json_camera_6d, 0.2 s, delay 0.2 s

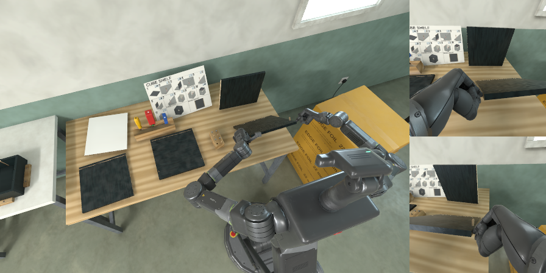R 551 -93 1286, -61 46 64, -16 -87 47, 0, tips 21 44 80, 18 46 124, 6 44 74, -10 41 66, -22 39 60. L 249 -3 1241, 55 11 83, 48 77 -42, 0, tips 21 -44 80, 17 -47 124, 6 -44 75, -10 -40 66, -22 -38 60. Base. Camera 2033, -2 -51 -86
{"right": {"position": [0.551, -0.093, 1.286], "rotation": [-0.775, -0.190, -0.602, -0.155, -0.867, 0.473], "gripper": 0.000, "thumb": [0.021, 0.044, 0.080], "index": [0.018, 0.046, 0.124], "middle": [0.006, 0.044, 0.074], "ring": [-0.010, 0.041, 0.066], "little": [-0.022, 0.039, 0.060]}, "left": {"position": [0.249, -0.003, 1.241], "rotation": [0.685, -0.631, -0.364, 0.483, 0.768, -0.421], "gripper": 0.000, "thumb": [0.021, -0.044, 0.080], "index": [0.017, -0.047, 0.124], "middle": [0.006, -0.044, 0.075], "ring": [-0.010, -0.040, 0.066], "little": [-0.022, -0.038, 0.060]}, "base": [0.000, 0.000, 0.000]}

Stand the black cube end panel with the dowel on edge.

{"right": {"position": [0.527, -0.155, 1.272], "rotation": [-0.767, -0.191, -0.613, -0.163, -0.865, 0.474], "gripper": 0.000, "thumb": [0.021, 0.044, 0.081], "index": [0.018, 0.042, 0.122], "middle": [0.006, 0.044, 0.074], "ring": [-0.010, 0.040, 0.067], "little": [-0.022, 0.039, 0.059]}, "left": {"position": [0.241, -0.069, 1.227], "rotation": [0.682, -0.623, -0.383, 0.469, 0.774, -0.425], "gripper": 0.000, "thumb": [0.021, -0.045, 0.080], "index": [0.018, -0.040, 0.121], "middle": [0.006, -0.043, 0.075], "ring": [-0.010, -0.040, 0.066], "little": [-0.022, -0.038, 0.060]}, "base": [0.000, 0.000, 0.000]}
